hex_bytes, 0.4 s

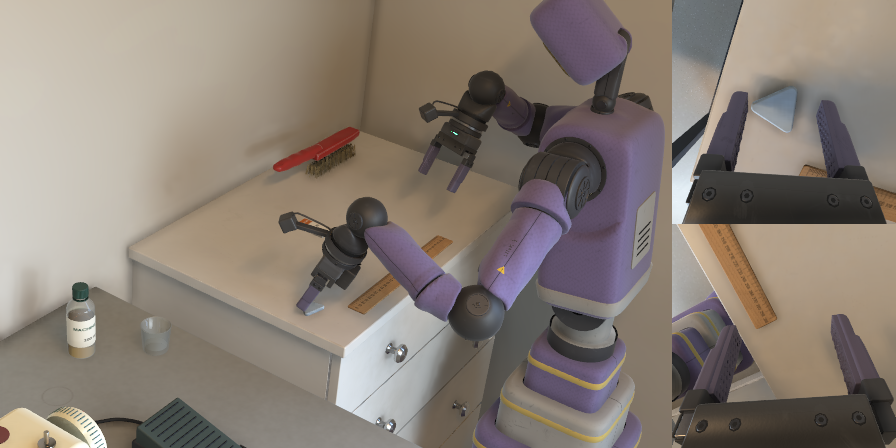R 273 899 1802, -38 88 -28, -60 0 80, 68. L 54 989 1521, -41 90 13, 31 0 95, 52. Camera 1017, 5 49 87, 100 -10 0

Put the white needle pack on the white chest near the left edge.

8047FA8018018007FE000992BA27507888238EA3CD
